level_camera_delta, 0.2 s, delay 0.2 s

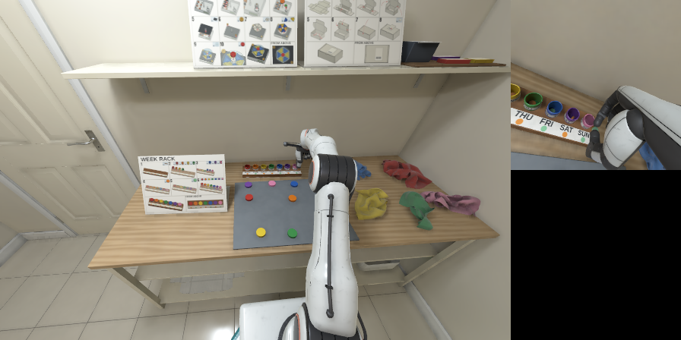R 268 650 855, 0 100 -1, 22 1 98, 1, tips 24 49 155, 26 80 157, 9 63 92, -15 60 82, -31 59 74. Base. Camera 736, 0 63 78, 100 0 0

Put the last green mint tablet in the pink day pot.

R498521540501502499499t501504498i501496499m500500500r500500500l501500500
